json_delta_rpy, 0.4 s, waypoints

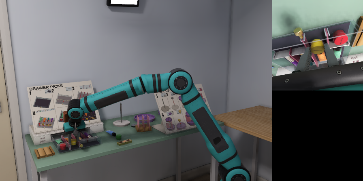R 784 508 57, 41 -15 -90, 33 95 -1, 33. Base. Camera -419 1305 618, 66 -73 -20, -75 -67 -2

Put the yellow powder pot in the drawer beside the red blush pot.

{"arm": {"position": {"x": -0.4, "y": 0.2, "z": -14.9}, "rotation": {"roll": 0.0, "pitch": 0.0, "yaw": 0.1}, "grip": 0.26}, "base": {"forward": -0.1, "left": -0.1, "turn_left": 0.0}}
